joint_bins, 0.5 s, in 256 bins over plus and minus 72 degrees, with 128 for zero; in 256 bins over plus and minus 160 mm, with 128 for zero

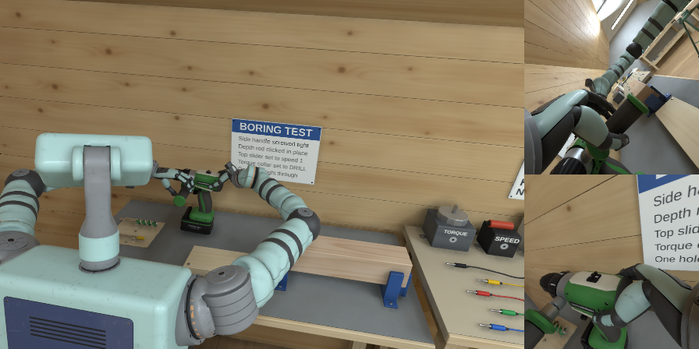R joints 93 50 -69 73 -75 32 -145, 688 -21 219, -9 85 -52, 99 11 1, 53, tips 13 9 104, 18 75 105, 4 75 105. L joints 94 61 -71 88 -40 49 99, 573 43 229, 9 -54 -84, -4 84 -55, 38, tips 13 -14 104, 18 -65 105, 3 -65 105. Torso joints 170. Base. Camera -345 -344 776, 89 12 -43, 16 -99 5

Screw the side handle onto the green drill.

128 128 128 128 128 128 128 120 128 128 128 128 128 128 128 128 128 73 96 180 116 164 147 60 121 128 128 128 128 128 128 128 128 128 128 128 128 128
